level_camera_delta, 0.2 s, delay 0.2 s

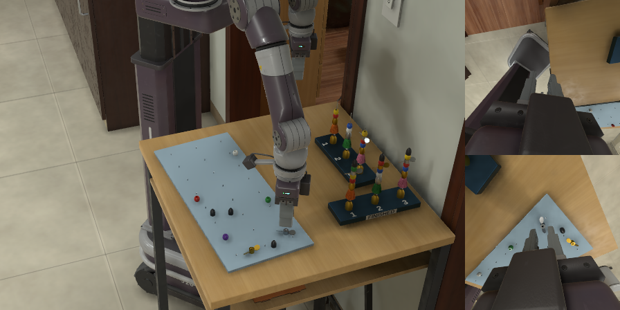R 128 1079 1206, 1 100 0, -15 0 -99, 23. L 187 1030 1750, -1 100 1, 2 1 -100, 26. Camera 1937, 0 60 80, 100 -1 0

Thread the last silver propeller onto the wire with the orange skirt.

R500514500500500500500 L500500500500500500500
